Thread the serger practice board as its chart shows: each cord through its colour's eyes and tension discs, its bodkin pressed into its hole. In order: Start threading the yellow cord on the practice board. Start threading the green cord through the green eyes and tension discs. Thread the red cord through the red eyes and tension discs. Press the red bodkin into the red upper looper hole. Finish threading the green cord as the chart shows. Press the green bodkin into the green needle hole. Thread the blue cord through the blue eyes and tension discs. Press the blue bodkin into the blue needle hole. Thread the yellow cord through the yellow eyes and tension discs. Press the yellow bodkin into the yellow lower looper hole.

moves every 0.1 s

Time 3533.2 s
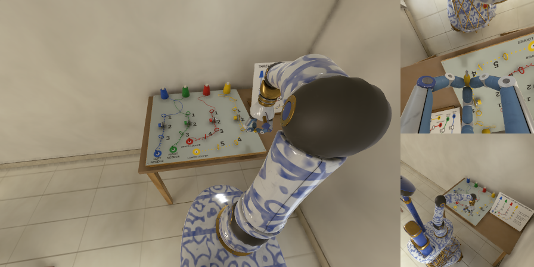C551 R559624348499600495424503565009t500487632i511506632m491506631e538534278 E494551

R486495496500510501500
R483495497500512501500i499499499
R481495499501512500500
R481497501501512499500
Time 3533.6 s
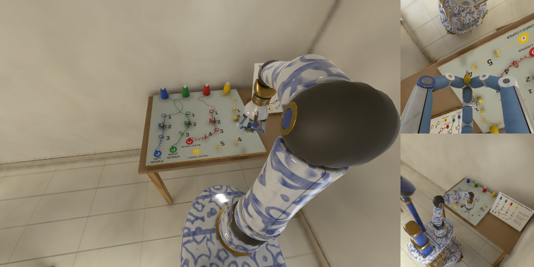C551 R551622347499600496436502577009t500487632i511506632m491506631e536533275 E494551

R481499504501512499500
R481501506502511499500
R482503508502511499500
R483504509502511500500
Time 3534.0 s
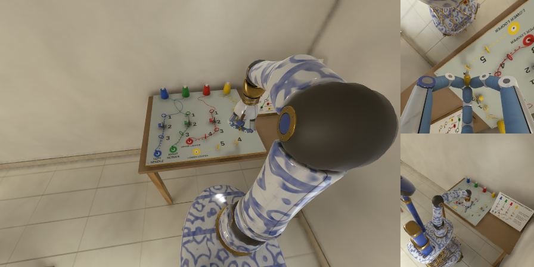C551 R543622350501600498451502587009t500487632i511507632m491506631e535533275 E494551

R484505511502511500500
R485506512502510499500
R487507513502510499500
R488507513502510499500
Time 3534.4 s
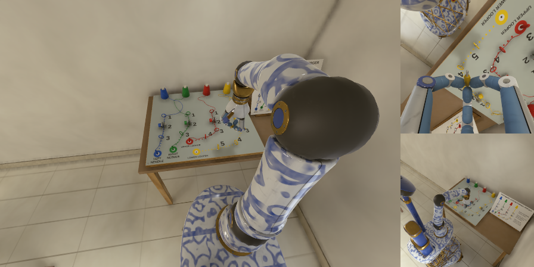C551 R537625355502600501466500594009t500487632i511507632m491506631e534534279 E494551

R489509513503508499500
R490510514503506498500
R492510514503505497500
R493511515504505497500
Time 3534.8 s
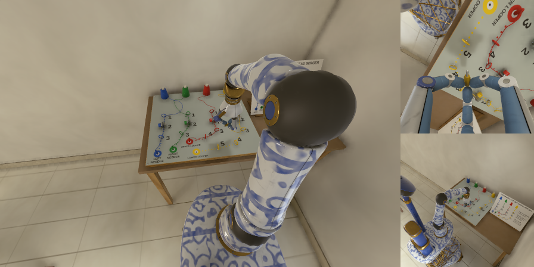C551 R533629361506600504476497597009t500487632i511507632m491506631e533535284 E494551

R495512514504505497500
R496513514503504497500
R497514513503504497500
R499515512504504497500
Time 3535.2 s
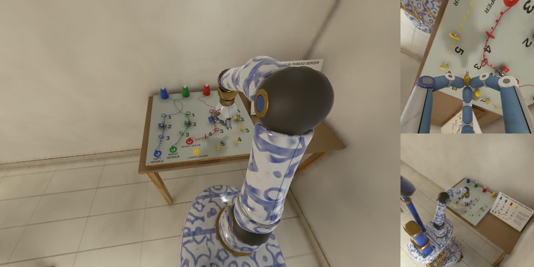C551 R531635368511599508482494598009t500487632i511507632m491506631e532537290 E494551

R500516511504505496500
R501517509503504496500
R501517508504501496500
R503518506506498495500
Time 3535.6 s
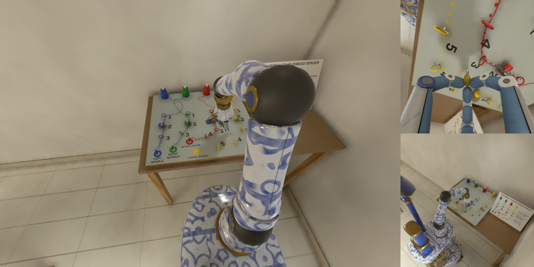C551 R532643372517598513487490599009t500487632i511507632m491506631e530539296 E494551

R503519503506496493500
R503519501506495493500
R502519499507494493500
R501519496507494493500
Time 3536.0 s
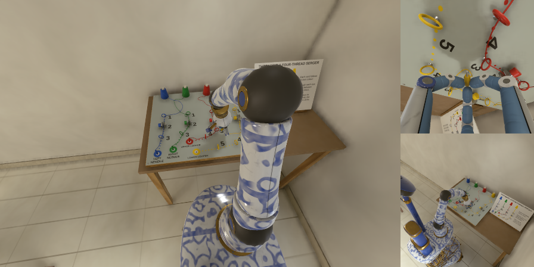C551 R533651374526594523478482596009t500487632i511507632m491506631e527540298 E494551

R498517493507494493500
R496516492506494493500
R495513492505494494500
R496510493505495496500
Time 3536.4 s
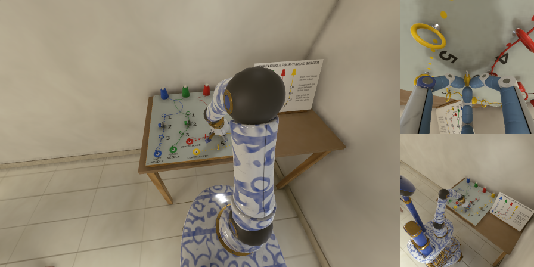C551 R532658371532588534467477592009t500487632i511507632m491506631e521541298 E494551

R496508494504496497500e492501499
R497506495503497497500
R499503497
R499501499
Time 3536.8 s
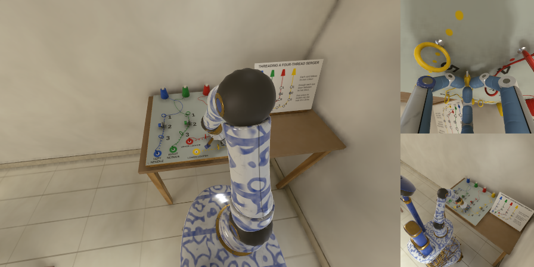C551 R531661369534586539462474589009t500487632i511507632m491506631e518541297 E494551

hold
hold
hold
R500501500
R500503500
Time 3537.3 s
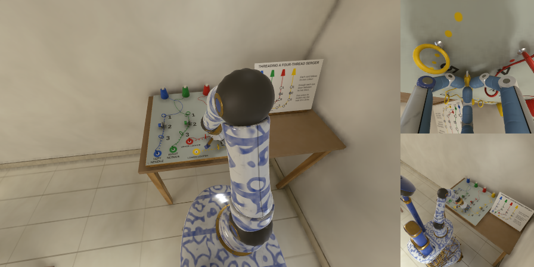C551 R531661369534586539462474589009t500487632i511507632m491506631e518541298 E494551

R500504500
R500503500
hold
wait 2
R500501499
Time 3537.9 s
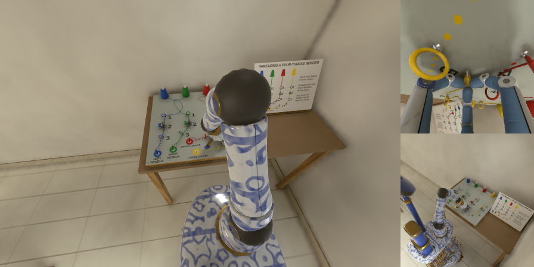C551 R531662369534586539462474589009t500487632i511507632m491506631e517542299 E494551

hold
hold
hold
hold
R500501501
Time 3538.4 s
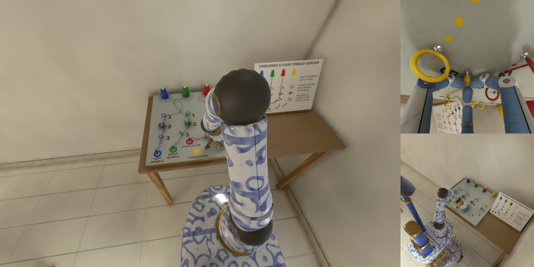C551 R531662369534586539462474589009t500487632i511507632m491506631e517542299 E494551

hold
hold
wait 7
Ri499499500
Rt500501500i499500500
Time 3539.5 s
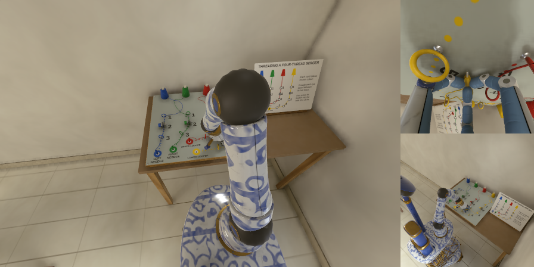C551 R531663369534586539462474589009t500487632i511507632m491506631e517542299 E494551

Rt500499500i501500500m499501500
Ri501500500
hold
hold
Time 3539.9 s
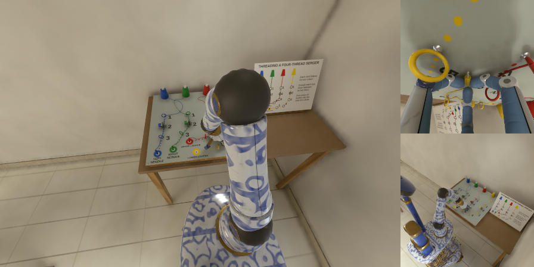C551 R531663369534586539462474589010t500486632i512507632m490507631e517542299 E494551

hold
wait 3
Rt500499501
hold
hold
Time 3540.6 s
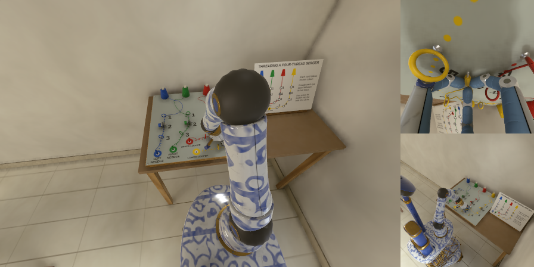C551 R531663369534586539462474589011t500486632i512507632m490507631e517542299 E494551

Rt500497500i503501499m499501500
Rt500496500
hold
Rt500496501i502500500m499500500
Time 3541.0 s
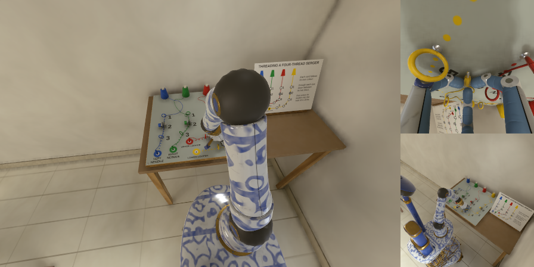C551 R531662369534586539462474589014t500485631i514508631m489507631e517542299 E494551

Rt500497502
Ri502500501
Ri501500501
hold
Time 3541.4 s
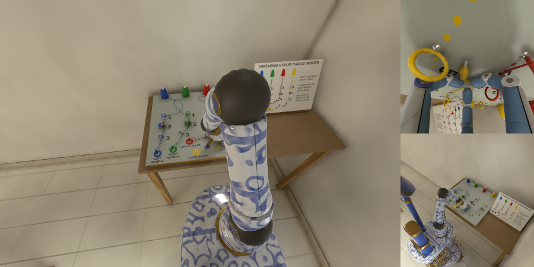C551 R531662369534586539462474589015t500484631i514508631m488507631e517542299 E494551

hold
hold
Rt500498502i500500501
hold
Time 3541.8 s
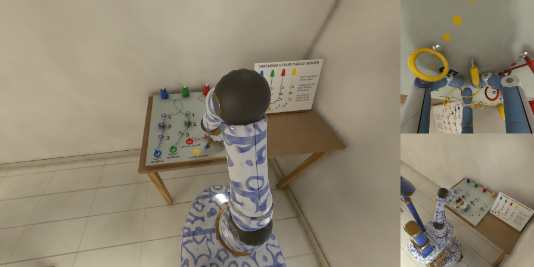C551 R531662369534586539462474589015t500484632i514508632m488507631e517542299 E494551

hold
hold
hold
hold
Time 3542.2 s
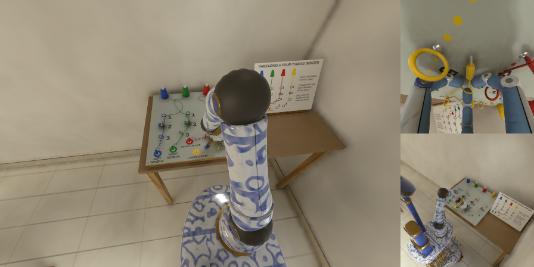C551 R531662369534586539462474589015t500484632i514508632m488507631e517542299 E494551

Ri500500501
hold
hold
hold
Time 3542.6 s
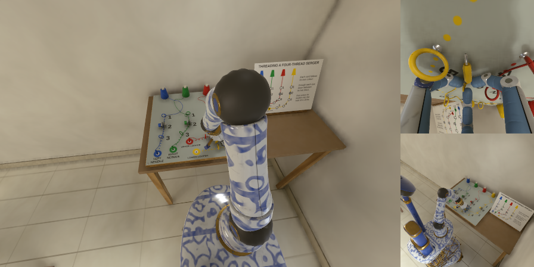C551 R531662369534586539462474589015t500484632i514508633m488507631e517542299 E494551

hold
hold
Ri500499500
Rt500502501i497498500m501499501
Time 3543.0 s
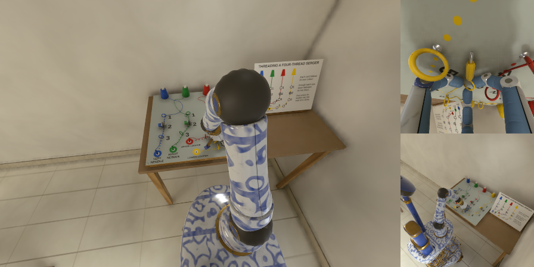C551 R531662369534586539462474589015t500484632i514508633m488507631e517542299 E494551

Rt500501500i498499499m500499500
R501501500t500502500i498499499m501499500
Ri498499499
Rm501499500
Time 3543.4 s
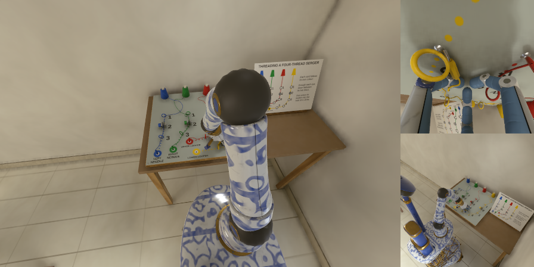C551 R531662369534586539462474589011t500486632i511507632m489506631e517542299 E494551

Rt500501500
Rm501499500
Rt500501500
R500500500t500501500i499499500m501500500
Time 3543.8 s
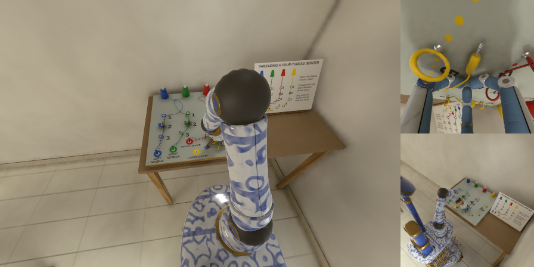C551 R531662369534586539462474589009t500487632i510506631m490505631e517542299 E494551

Rm501500500
Rt500501500
Rt500501500
Rt500500501i501501501m499501501
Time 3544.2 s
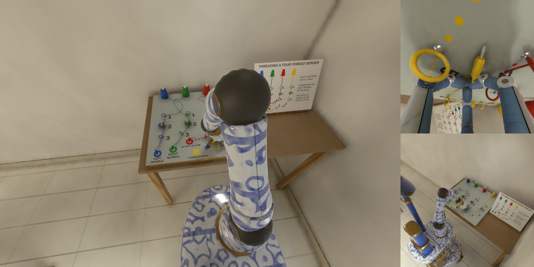C551 R531663369534586539462474589007t500488632i509505631m491505631e517542299 E494551

Rt500500501
hold
Rt500500501
Rt500497501i503501501m497501501
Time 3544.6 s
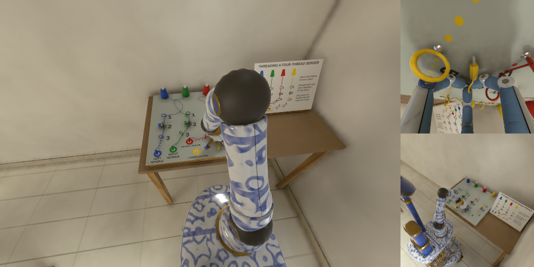C551 R531662369534586539462474589008t500488633i510506632m490506632e517542299 E494551

Rt500493500i505503500m495503500
Rt500492500
Rt500492500i504502500
Rt500494501
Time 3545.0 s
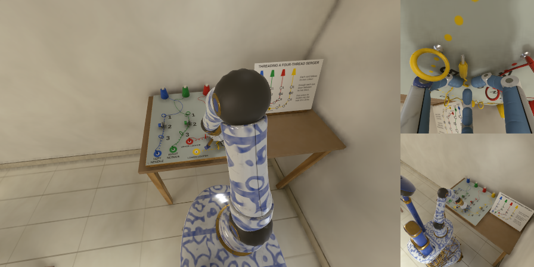C551 R531662369534586539462474589019t500482632i515509632m485509632e517542299 E494551

hold
R500500500t500497502
R500494500499500501500
R501488500497500502500t500498502
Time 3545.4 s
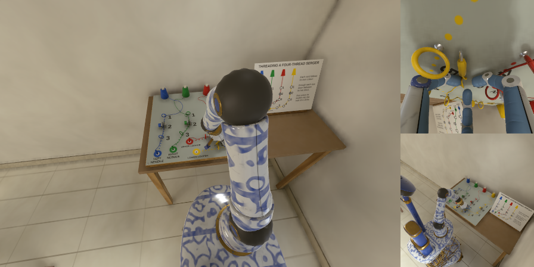C551 R531661369533586538462475589022t500479633i516509632m485509632e518541298 E494551

R501486499493500506500t500502500
R500488499489500509500t500503499
R500489499488500511500t500503499
R498489497487500512500
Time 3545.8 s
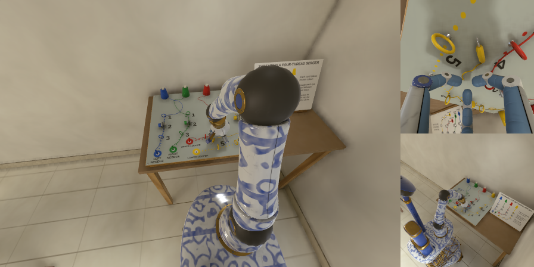C551 R531656368523594526465483592021t500481633i516509632m485509632e527539296 E494551

R495490494487500512500t500501500
R491491491487500512500
R489492489487500511500
R489494488487500511500
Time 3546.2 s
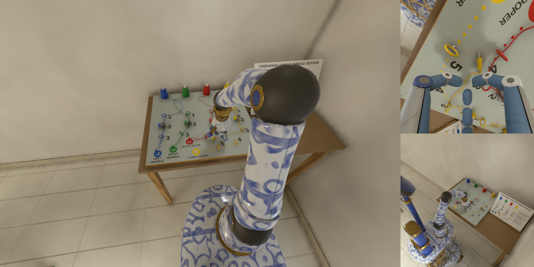C551 R527652364507599508467495594020t500482633i516509632m485509632e533539296 E494551

R493497492491500508500
R497499497
hold
hold
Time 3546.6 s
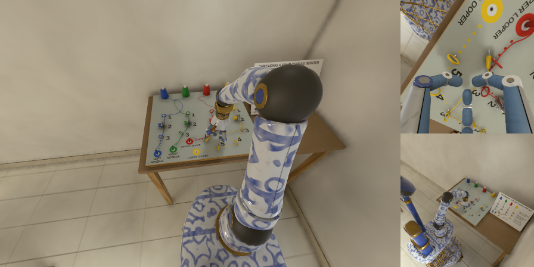C551 R524651361500600500467500595020t500482633i516509632m485509632e535540297 E494551

hold
hold
hold
hold
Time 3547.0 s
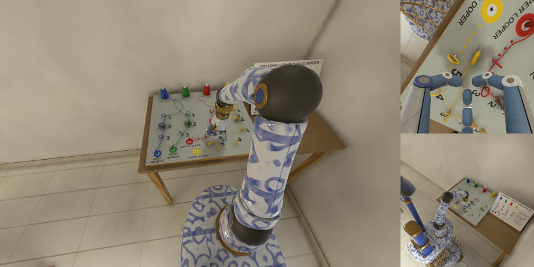C551 R524651361500600500467500595020t500482633i516509632m485509632e535540297 E494551

hold
hold
R486497503i499500500
R472496506t500502499i498499499m502499499
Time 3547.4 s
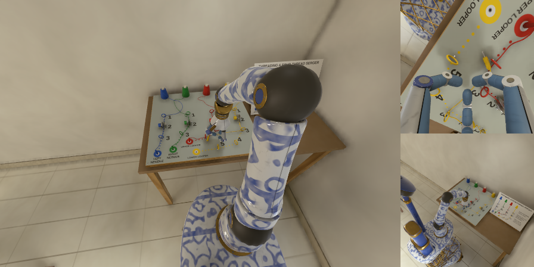C551 R522651362500600500467500595020t500482633i516509632m485509632e534540298 E494551

R467503507t500501500i499500500m500499500
R470512506t500502499i498499499m502499499
R479521505t500500501i500500501m500500501
R488525502
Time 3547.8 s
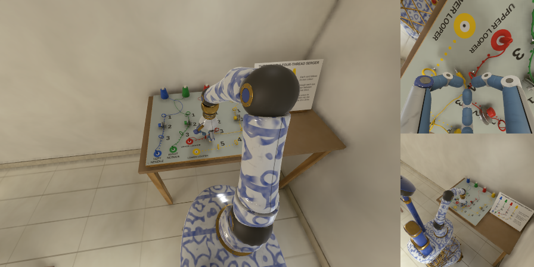C551 R510656365500600500467500595017t500483632i514508632m486508632e530543304 E494551

R495516501
R499505500
hold
hold
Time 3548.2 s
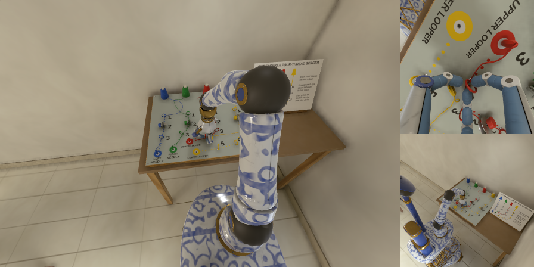C551 R509660365500600500467500595018t500483633i515509633m486509633e529545307 E494551

hold
hold
hold
hold
